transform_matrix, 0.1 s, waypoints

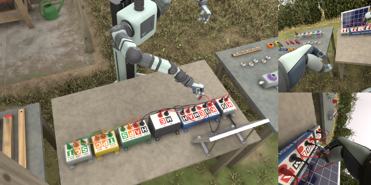R 683 -147 157, 57 -25 -78, 50 86 8, 1, tips 10 29 105, 14 47 106, 5 38 53, -9 36 46. L 348 372 254, 6 -54 -84, -99 -12 0, 14, tips 13 -21 105, 12 -58 105, 6 -37 63, -8 -34 56. Base. Camera 907 -945 1238, -39 43 -81, 74 67 0
right matrix: -0.654 0.500 0.568 0.683 0.439 0.862 -0.253 -0.147 -0.616 0.084 -0.784 0.157; gripper: 0.001; thumb: 0.010 0.029 0.105; index: 0.014 0.047 0.106; middle: 0.005 0.038 0.053; ring: -0.009 0.036 0.046
left matrix: 0.101 -0.993 0.062 0.348 -0.833 -0.119 -0.540 0.372 0.544 0.003 -0.839 0.254; gripper: 0.014; thumb: 0.013 -0.021 0.105; index: 0.012 -0.058 0.105; middle: 0.006 -0.037 0.063; ring: -0.008 -0.034 0.056
base: 0.000 0.000 0.000

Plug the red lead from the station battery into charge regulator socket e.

right matrix: -0.607 0.489 0.627 0.704 0.416 0.867 -0.274 -0.136 -0.677 0.094 -0.730 0.100; gripper: 0.000; thumb: 0.017 0.052 0.095; index: 0.017 0.027 0.096; middle: 0.005 0.037 0.053; ring: -0.009 0.036 0.047
left gripper: 0.016; index: 0.012 -0.059 0.105; middle: 0.006 -0.037 0.062; ring: -0.008 -0.034 0.055
